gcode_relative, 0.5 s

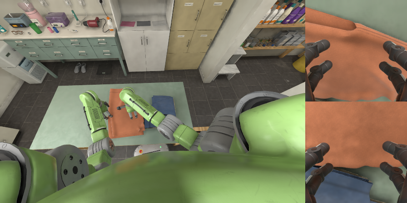R 415 90 100, -5 7 -100, 98 18 -3, 78, tips 18 -47 146, 18 47 146, -18 47 146, -18 -47 147. L 461 284 95, 4 -4 -100, 96 28 3, 78, tips 18 47 147, 18 -47 147, -18 -47 147, -18 47 147. Base. Head -12 63. Camera 95 -11 867, 44 -9 -89, -20 -98 0

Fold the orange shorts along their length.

T1 G91 G1 X22.4 Y-9.3 Z-20.9 A-3.2 B-1.8 C-11.1 S77.9
T2 G91 G1 X0.5 Y-24.2 Z-17.0 A1.9 B1.6 C-15.2 S78.8
